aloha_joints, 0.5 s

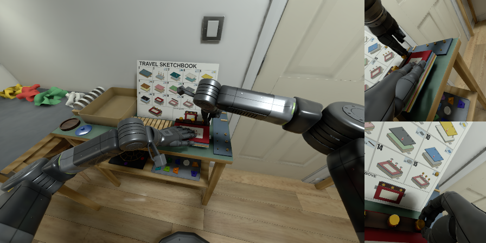R joints 104 21 -89 92 58 -95 97, 589 -71 877, 0 4 -100, 88 -47 -2, 0, tips 8 40 122, 23 59 125, 6 51 122, -10 43 56, -22 42 51. L joints 66 41 -57 126 54 -72 26, 453 55 832, 9 -8 -99, -67 73 -12, 30, tips 56 -104 75, 27 -143 96, 4 -154 102, -18 -145 98, -40 -123 85. Torso joints 174. Base. Head 4 33. Camera 170 6 1259, 73 6 -68, 7 -100 -1
[1.154, 0.714, -0.991, 2.193, 0.945, -1.260, 0.455, 0.31, 0.056, -0.104, 0.075, 0.027, -0.143, 0.096, 0.004, -0.154, 0.102, -0.018, -0.145, 0.098, -0.040, -0.123, 0.085, 1.810, 0.370, -1.559, 1.610, 1.004, -1.658, 1.700, 0.00, 0.008, 0.040, 0.122, 0.023, 0.059, 0.125, 0.006, 0.051, 0.122, -0.010, 0.043, 0.056, -0.022, 0.042, 0.051, 0.174, 0.000, 0.000, 0.000, 0.068, 0.571]

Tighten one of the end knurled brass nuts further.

[1.171, 0.694, -1.011, 2.161, 0.979, -1.304, 0.447, 0.15, 0.056, -0.104, 0.075, 0.027, -0.143, 0.097, 0.005, -0.133, 0.119, -0.018, -0.144, 0.098, -0.040, -0.122, 0.086, 1.811, 0.366, -1.558, 1.604, 1.005, -1.660, 1.698, 0.00, 0.017, 0.060, 0.114, 0.022, 0.048, 0.121, 0.006, 0.046, 0.120, -0.010, 0.044, 0.055, -0.021, 0.041, 0.051, 0.173, 0.000, 0.000, 0.001, 0.068, 0.572]
